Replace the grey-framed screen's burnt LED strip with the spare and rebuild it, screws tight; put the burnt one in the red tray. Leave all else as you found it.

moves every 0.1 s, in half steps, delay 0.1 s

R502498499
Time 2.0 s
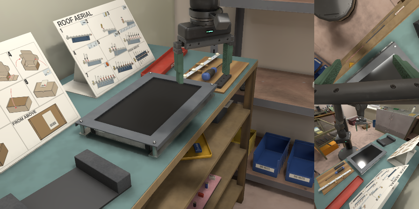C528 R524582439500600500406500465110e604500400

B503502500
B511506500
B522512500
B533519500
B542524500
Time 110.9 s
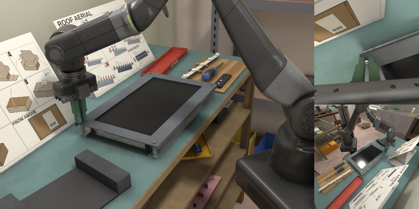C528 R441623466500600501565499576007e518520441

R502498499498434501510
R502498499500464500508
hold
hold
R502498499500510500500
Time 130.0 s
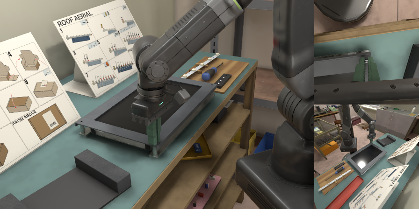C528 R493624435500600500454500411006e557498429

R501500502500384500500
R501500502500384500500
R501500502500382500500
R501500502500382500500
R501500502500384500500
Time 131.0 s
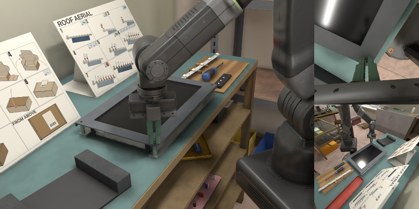C528 R493624435500600500599500514006e557499429

R501500502500384500500
R501500502500384500500
R501500502500388500500
R501500502500408500500
R501500502500434500510
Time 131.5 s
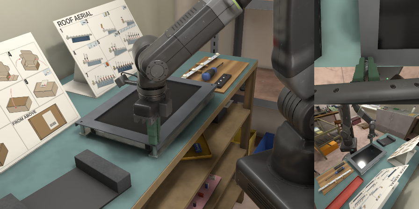C528 R493624435500600500534500594006e557499429

R501500502501464502509
hold
R501500502500498500500
hold
hold
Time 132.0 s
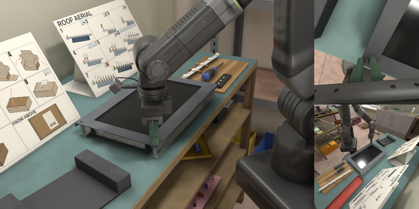C528 R493624435500600500503500600015e557499429

R503498501500508500500
R503498501500550500500
R502500499500592500500
R502500499500612500500
R501500502500616500500
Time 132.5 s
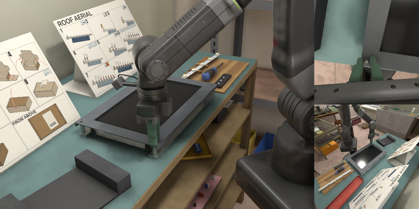C528 R493624435500600500538500593015e557499429

R501498502501616502500
R501498502501616502500
R503498501500616500500
R503500501498616501500
R503500501500616500500
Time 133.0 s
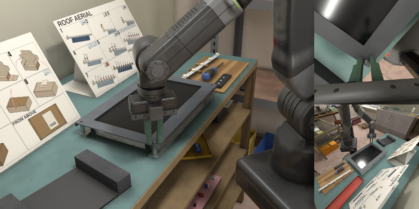C528 R493624435500600500600500509015e557498429

R503500501500616500500
R500500500500618500500
R501498502500618500500
R503498501498616501500
R503498501498616501500
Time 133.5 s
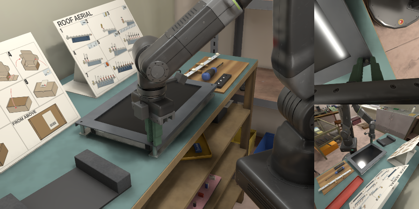C528 R493624435500600501554500416015e557499429

R501500502500616500500
R501500502500616500500
R502500499500616500500
R503498501500616500500
R501498502500616500500
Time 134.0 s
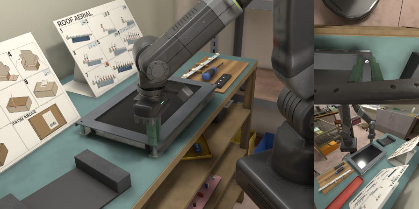C528 R493624435500600500450500413015e557499429

R501498502498616501500
R503500501498616501500
R503500501500616500500
R500500500500616500500
R500498500500616500500
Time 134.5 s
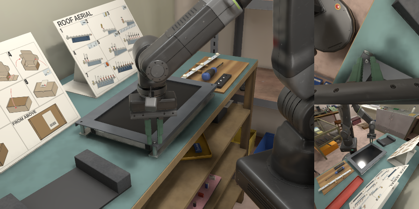C528 R493624435500600500400500504015e557499429

R503498501500616500500
R503498501501612502500
R501500502501592502500
R501500502500566500485
R503500501500536500500
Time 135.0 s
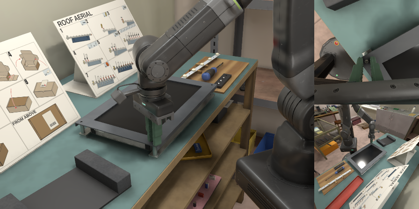C528 R493624435500600500451500587015e557498429

hold
hold
R501498502
hold
hold
